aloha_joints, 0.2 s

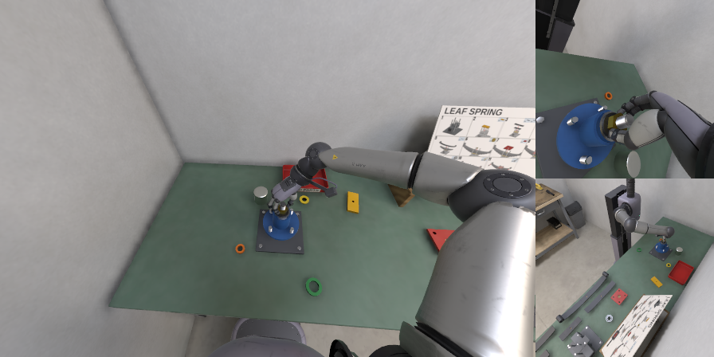R joints 115 36 56 98 147 57 99, 434 -20 162, 0 0 -100, -42 91 -1, 24, tips 13 22 104, 20 58 105, 5 59 105, -9 35 49. Torso joints 835. Base. Head 4 49. Camera 129 4 645, 66 5 -75, 7 -100 0
[2.004, 0.625, 0.971, 1.708, 2.572, 0.997, 1.734, 0.30, 0.013, 0.022, 0.104, 0.020, 0.058, 0.105, 0.005, 0.059, 0.105, -0.009, 0.035, 0.049, 0.835, 0.000, 0.000, 0.000, 0.075, 0.849]

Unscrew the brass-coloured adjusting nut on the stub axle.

[1.892, 0.454, 1.077, 1.470, 2.551, 1.409, 1.279, 0.12, 0.015, 0.047, 0.094, 0.018, 0.045, 0.102, 0.004, 0.046, 0.101, -0.009, 0.036, 0.047, 0.835, 0.000, 0.000, 0.000, 0.075, 0.849]
